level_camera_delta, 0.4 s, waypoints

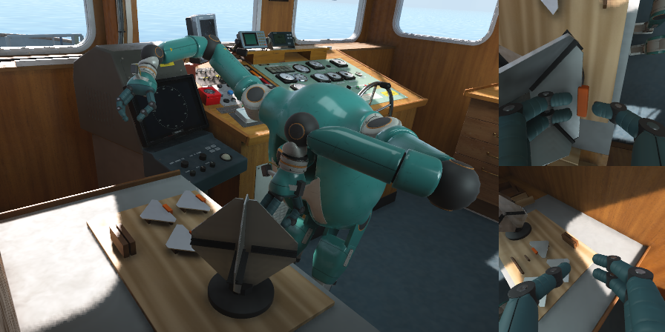R -329 340 1066, -10 64 -77, -99 0 13, 30, tips 0 -24 146, 12 23 146, -12 23 146. L 87 475 705, -15 98 -11, 78 18 60, 24, tips 0 21 130, 12 -20 131, -12 -20 131. Base. Camera 625, 2 41 91, 100 -5 0

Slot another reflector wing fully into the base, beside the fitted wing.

R500499499501501501499t500500499i500500500m500500500 L520450540499500501510t500506500i500495500m500495500 B500500500
